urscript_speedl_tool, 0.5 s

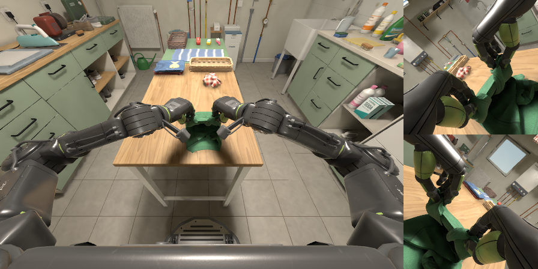R 59 359 380, -15 92 36, -48 -39 79, 0, tips 15 45 122, 16 60 125, 3 58 125, -12 53 122, -28 55 109. L -51 358 372, 15 92 37, -47 40 -79, 0, tips 16 -49 121, 22 -62 126, 4 -56 124, -13 -53 122, -28 -55 109. Base. Head 0 50. Camera 464, 0 77 64, 100 0 0

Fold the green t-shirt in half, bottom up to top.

speedl(in_tool([0.023, -0.054, 0.039, -0.08, -0.04, -0.01]), a=5) # right
rq_move(255) # right
set_thumb([0.000, 0.000, 0.000]) # right
set_index([0.000, 0.000, 0.000]) # right
set_middle([0.000, 0.000, 0.000]) # right
set_ring([0.000, 0.000, 0.000]) # right
set_little([0.000, 0.000, 0.000]) # right
speedl(in_tool([0.023, 0.053, 0.039, 0.08, -0.04, 0.01]), a=5) # left
rq_move(255) # left
set_thumb([0.000, 0.000, 0.000]) # left
set_index([0.000, 0.000, 0.000]) # left
set_middle([0.000, 0.000, 0.000]) # left
set_ring([0.000, 0.000, 0.000]) # left
set_little([0.000, 0.000, 0.000]) # left
set_base([0.000, 0.000, 0.000])
set_head([0.00, 0.00])
